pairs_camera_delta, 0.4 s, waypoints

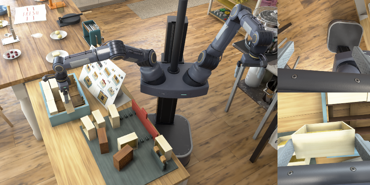R -441 15 1516, -8 74 67, -43 -63 64, 107. L 569 -90 1340, -2 72 70, -100 -4 1, 110. Base. Camera 1314, 2 -72 -70

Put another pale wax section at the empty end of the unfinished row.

R: position x=-67 y=-26 z=+39 rotation rx=+0.5 ry=+1.3 rz=+0.0 grip=-9 | L: position x=-1 y=+0 z=+0 | base forward=+0 left=+0 turn_left=+0.0
